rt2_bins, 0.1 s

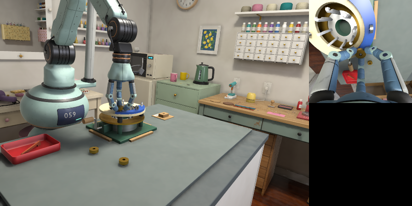R 499 -57 130, 0 0 -100, 81 -58 0, 22, tips 0 -19 148, 17 10 148, -15 11 149. Base. Camera 1036 -553 334, -59 76 -25, 78 63 7

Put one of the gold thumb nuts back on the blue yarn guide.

0 128 128 128 128 128 128 212 128 126 129 131 129 129 125 128 128 128 128 128
